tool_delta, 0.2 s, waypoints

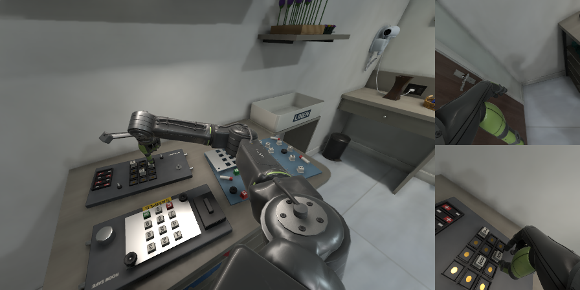R -269 410 491, 0 100 0, -41 0 91, 11, tips 15 28 124, 15 66 126, 7 44 73, -10 39 64, -21 38 58. L -555 250 -236, 0 100 0, 81 0 -58, 96, tips 15 12 123, 21 -106 124, 4 -106 125, -13 -107 122, -28 -104 102. Base. Head -54 35. Camera 476, 0 58 82, 100 0 0

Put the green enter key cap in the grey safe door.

R470484492500498481499t500501500i499499500m500500501r500501501l500500500 L500500500500500500500 B500500500
